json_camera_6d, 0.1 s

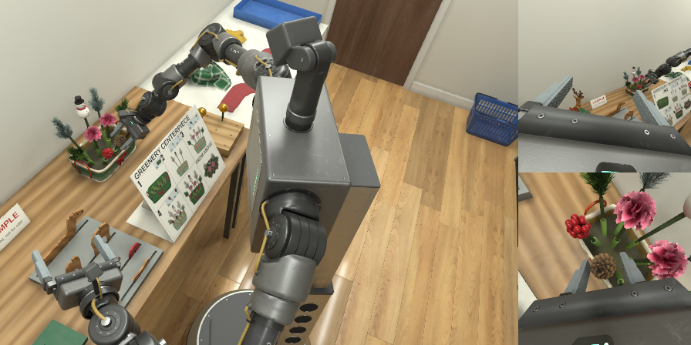R -521 -120 1613, -70 59 39, -60 -79 11, 54. L -379 154 864, -62 -59 53, 72 -14 68, 110. Base. Camera 1295, 14 -68 -72
{"right": {"position": [-0.521, -0.120, 1.613], "rotation": [-0.375, 0.161, -0.913, -0.602, -0.791, 0.108], "gripper": 0.054}, "left": {"position": [-0.379, 0.154, 0.864], "rotation": [0.326, -0.799, -0.506, 0.715, -0.141, 0.684], "gripper": 0.110}, "base": [0.000, 0.000, 0.000]}

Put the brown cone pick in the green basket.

{"right": {"position": [-0.520, -0.121, 1.611], "rotation": [-0.377, 0.161, -0.912, -0.602, -0.791, 0.109], "gripper": 0.054}, "left": {"position": [-0.379, 0.154, 0.864], "rotation": [0.326, -0.799, -0.506, 0.716, -0.141, 0.684], "gripper": 0.110}, "base": [0.000, 0.000, 0.000]}
